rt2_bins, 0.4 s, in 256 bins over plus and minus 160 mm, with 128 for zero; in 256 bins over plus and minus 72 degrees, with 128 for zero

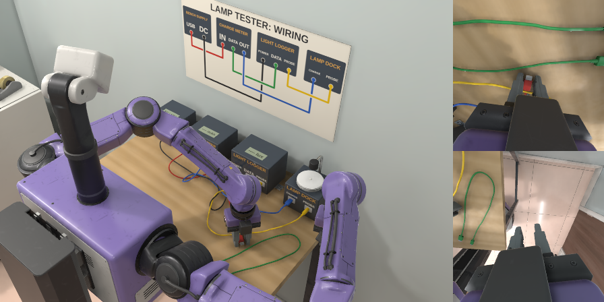R 404 -421 157, 0 0 -100, 29 -96 0, 26. L 381 -163 13, 0 1 -100, -78 62 1, 23. Base. Camera -326 -681 1104, 59 48 -65, 63 -78 0

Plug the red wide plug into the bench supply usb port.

0 128 128 128 128 128 128 186 137 139 128 128 128 128 193 128 128 128
